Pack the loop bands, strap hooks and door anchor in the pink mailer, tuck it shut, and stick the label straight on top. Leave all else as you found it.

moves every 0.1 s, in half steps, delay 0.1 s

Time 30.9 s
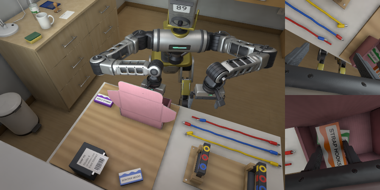C551 R512692384493598483408500538049e449653416 L570674367500600500400500505110e632630401

R500514500
R501528502
R501550502
R501564502
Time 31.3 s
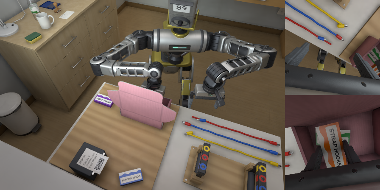C551 R512696384493598483408500538049e449654417 L570674367500600500400500505110e632630401

R501564502
R501550502
R501534502
R500518500
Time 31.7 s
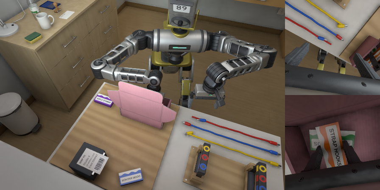C551 R512708385493598483408500538049e448660417 L570674367500600500400500505110e632630401

hold
R500502500500500500515
hold
hold
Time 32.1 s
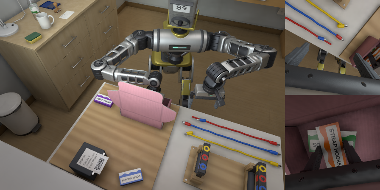C551 R512710385493598482408500538064e448661417 L570674367500600500400500505110e632630401

hold
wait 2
R500480500 L498502513
R500460500 L497506530
R500452500 L497510549
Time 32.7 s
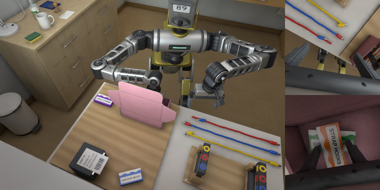C551 R512707385493598482408500538064e448661417 L569674369500600500400500505110e633630401

R500456500 L498512558
R500474500 L498510553
R500490500 L498506539
L498504520
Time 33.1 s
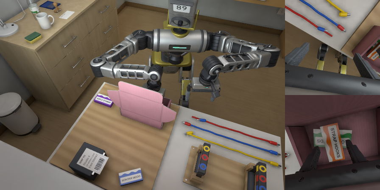C551 R512700385493598482408500538064e448657417 L569676380500600500400500505110e636630403

hold
hold
L500500500
R500500500
R500490500e500484500 L500490500e501484502
